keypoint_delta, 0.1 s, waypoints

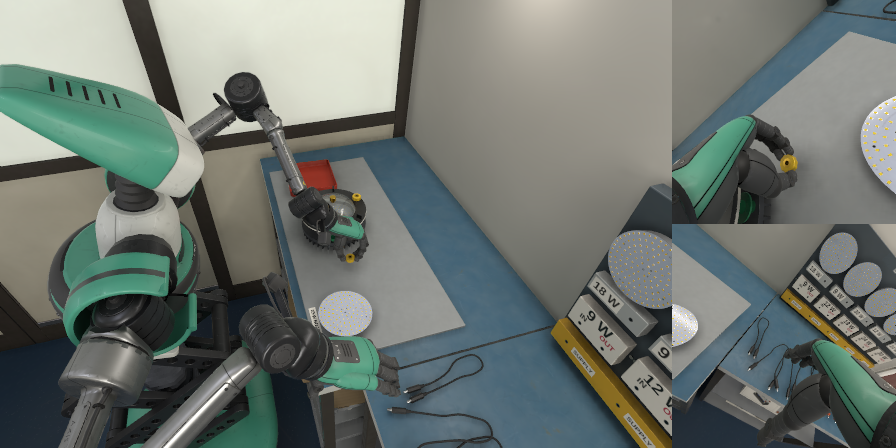R 14 588 288, 0 100 0, 96 0 27, 96, tips 15 -12 123, 21 106 124, 4 106 125, -13 107 122, -28 104 102. L 27 756 714, 0 100 1, -97 0 -26, 19, tips 14 -29 125, 24 -63 126, 6 -63 125, -10 -42 56, -22 -42 51. Base. Camera 1605, -1 67 74, 100 1 0

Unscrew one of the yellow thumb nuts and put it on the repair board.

R500500500500500500500500500t500500500 L500521500515500503485499495t501489497i499508498m500503499r500501501l500500500 B500500500
